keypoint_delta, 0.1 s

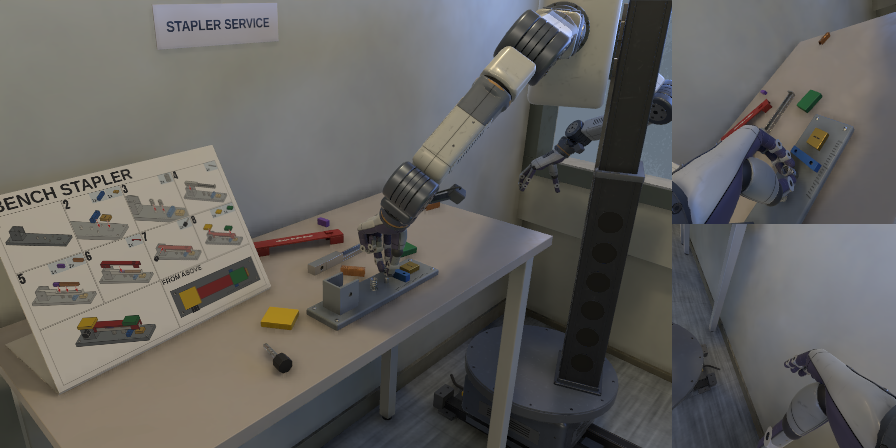R 710 630 1861, 0 100 0, -98 0 17, 96, tips 15 -12 123, 21 106 124, 4 106 125, -13 107 122, -28 104 102. L 100 490 979, 0 100 1, 34 1 -94, 7, tips 15 -34 124, 24 -56 126, 6 -55 125, -10 -42 56, -22 -41 51. Base. Camera 1339, 0 38 93, 100 0 0

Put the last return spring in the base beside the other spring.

L499503500498500506502500494t501490497i498507498m500504498r500500500l501501500 B500500500
